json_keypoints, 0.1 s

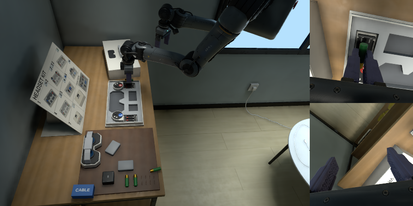R 463 10 200, 0 0 -100, 0 100 0, 94. L 521 265 69, 0 0 -100, -64 77 0, 13. Base. Camera -76 994 882, 33 -60 -73, -83 -55 8
{"right": {"points": [463.3, 10.4, 320.1, 463.3, -46.7, 200.1, 463.3, 67.3, 200.0]}, "left": {"points": [521.1, 265.7, 188.7, 510.1, 278.1, 68.7, 531.0, 252.8, 68.7]}, "base": [0.0, 0.0, 0.000]}

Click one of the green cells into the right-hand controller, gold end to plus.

{"right": {"points": [463.2, 10.7, 320.1, 463.2, -46.3, 200.1, 463.2, 67.7, 200.1]}, "left": {"points": [521.8, 263.6, 185.7, 514.9, 271.0, 65.7, 527.7, 255.7, 65.7]}, "base": [0.0, -0.1, 0.000]}
